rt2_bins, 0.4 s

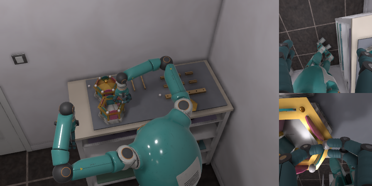R 450 -94 116, 1 1 -100, -51 -86 -1, 6, tips 0 -13 127, 12 11 127, -12 11 128. L 353 340 286, 0 1 -100, 73 -69 -1, 126, tips 0 75 145, 12 -74 147, -12 -74 147. Base. Camera -521 710 1682, 46 -46 -76, -69 -72 1

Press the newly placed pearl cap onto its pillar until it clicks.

0 128 128 139 129 128 128 255 128 128 128 128 128 128 128 128 128 128 128 128 128 128 128 0 128 128 128 128 128 128 128 128 128 128 128 128
